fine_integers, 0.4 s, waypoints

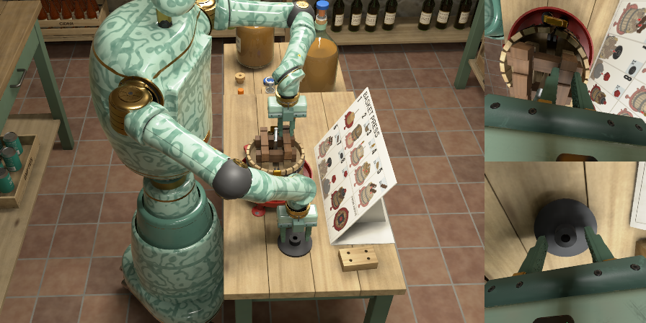R 475 -159 31, 0 0 -100, 94 33 0, 60. L 380 77 221, 1 0 -100, 95 31 1, 21. Base. Camera 650 -1197 1366, -22 68 -70, 96 30 -1
47453,-15937,3141,-18131,-25612,-37,5966,37964,7741,22091,18378,25409,60,2090,0,0,0

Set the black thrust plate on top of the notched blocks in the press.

47432,-15886,2404,-18131,-25635,-55,5966,38004,7741,21515,18373,25401,57,40,6,15,-4
